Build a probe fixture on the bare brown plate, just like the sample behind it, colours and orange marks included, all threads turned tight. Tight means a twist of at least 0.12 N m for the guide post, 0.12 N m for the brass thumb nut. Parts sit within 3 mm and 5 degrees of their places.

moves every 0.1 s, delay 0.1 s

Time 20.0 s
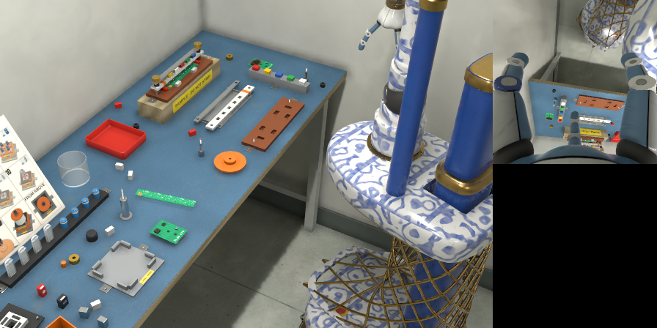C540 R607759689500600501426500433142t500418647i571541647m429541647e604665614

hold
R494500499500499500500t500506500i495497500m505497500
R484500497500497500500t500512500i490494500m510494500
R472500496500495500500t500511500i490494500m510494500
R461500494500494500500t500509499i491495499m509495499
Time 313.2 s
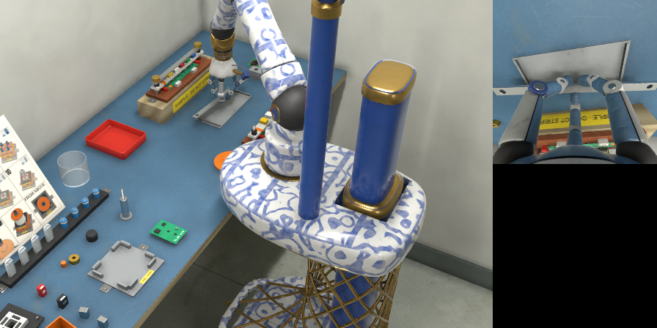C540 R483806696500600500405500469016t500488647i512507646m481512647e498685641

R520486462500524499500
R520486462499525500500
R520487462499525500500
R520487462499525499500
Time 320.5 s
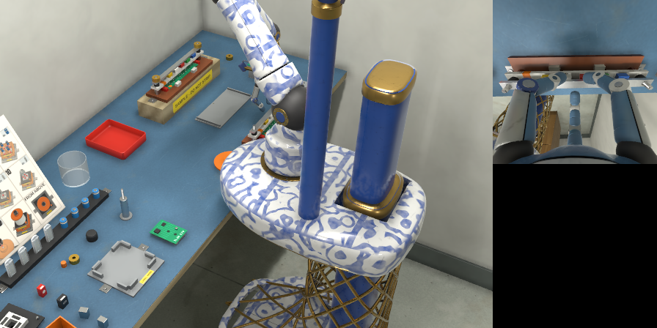C540 R516798677505600502584495554033t500475646i521512647m479512647e487677625

R470469477499482500500
R465470473498479499500
R462473470498477499500e499479455
R460477469498476500500
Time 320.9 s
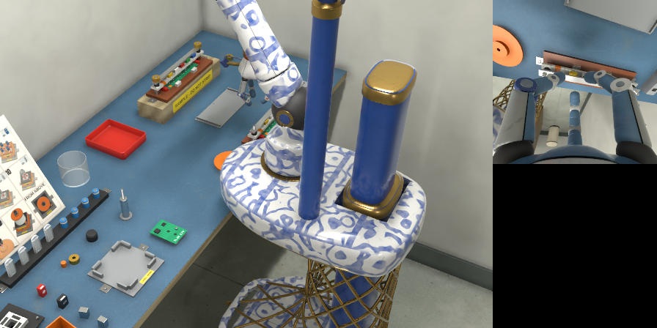C540 R502785666505600502564495576034t500475646i522513647m479512647e487666607

R458484468498476500500
R458490467498476500500
R456495466498476500500
R456498465498476500500
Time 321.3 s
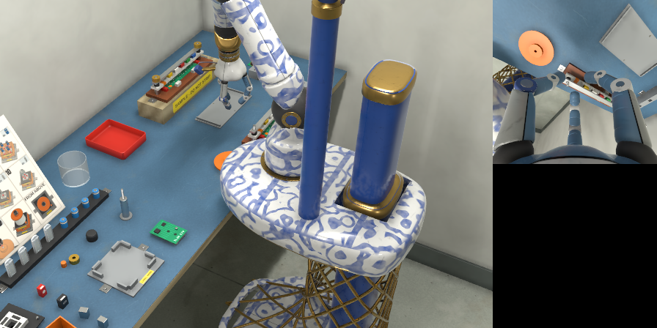C540 R484780651504600502534497594034t500475646i522513647m479512647e490661593

R456500465498477500500
R457500465498477501500
R458500464498477501500
R460500462499477501500e497500482
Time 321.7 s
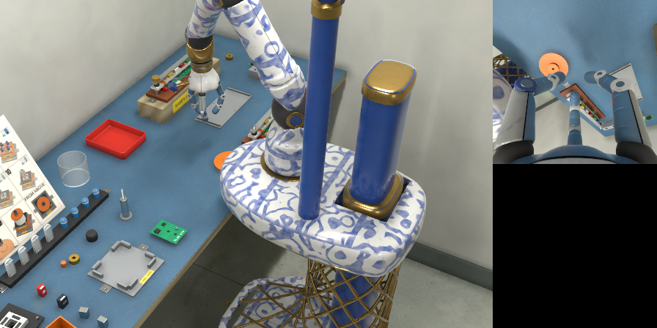C540 R466780636504600501500499600034t500475646i522513647m479512647e490660585

R461500460499477501500e497501481
R462499459498478501500
R464499459498478500500
R464500458499478500500
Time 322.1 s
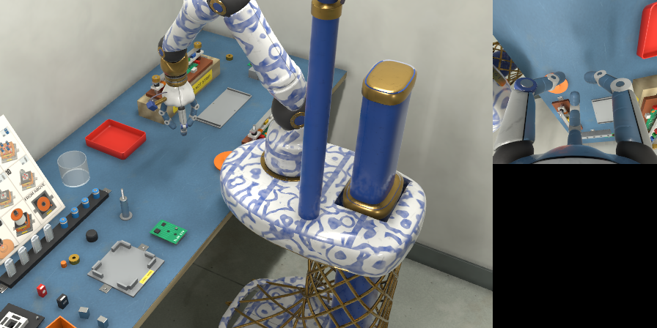C540 R450780618503600501467500595034t500475646i522513647m479512647e489660577

R465500457499478501500
R466500456498478501500
R466500456498477501500
R466500457499477501500
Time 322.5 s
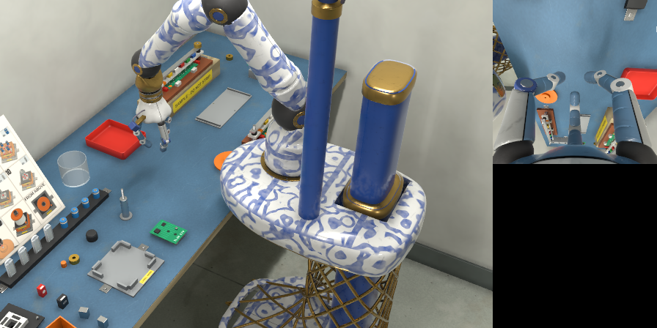C540 R435780599503600501439501579034t500475646i522513647m479512647e486662571

R466499456499476501500
R468499455498476501500
R468500455498475501500
R468501455499474501500e487513484
